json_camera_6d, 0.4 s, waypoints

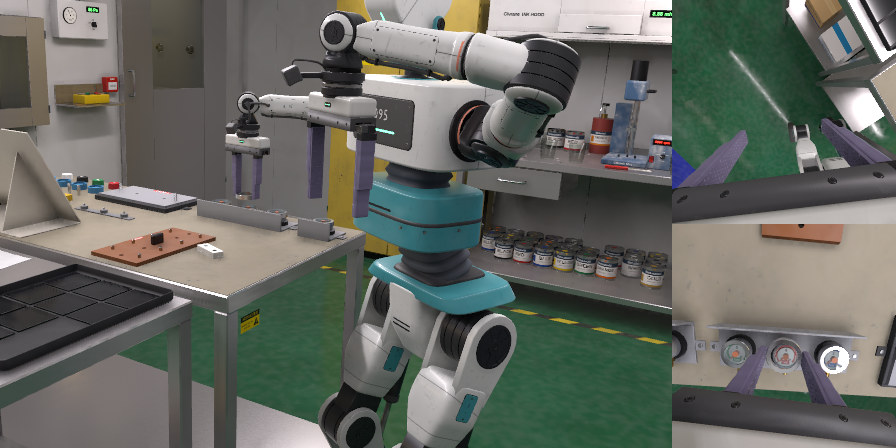R -260 -90 1971, -5 97 25, -83 -18 52, 59. L 1 -39 1092, -5 97 25, -53 -24 82, 128. Base. Camera 512, 5 -97 -25
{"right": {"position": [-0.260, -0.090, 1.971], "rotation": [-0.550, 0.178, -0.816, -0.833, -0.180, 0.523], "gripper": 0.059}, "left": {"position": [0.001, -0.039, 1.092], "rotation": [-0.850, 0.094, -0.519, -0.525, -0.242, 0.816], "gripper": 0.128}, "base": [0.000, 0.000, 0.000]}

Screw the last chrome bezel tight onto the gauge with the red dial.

{"right": {"position": [-0.257, -0.074, 1.994], "rotation": [-0.487, 0.198, -0.850, -0.871, -0.171, 0.460], "gripper": 0.050}, "left": {"position": [0.000, -0.038, 1.093], "rotation": [-0.850, 0.095, -0.519, -0.525, -0.241, 0.816], "gripper": 0.128}, "base": [0.000, 0.000, 0.000]}
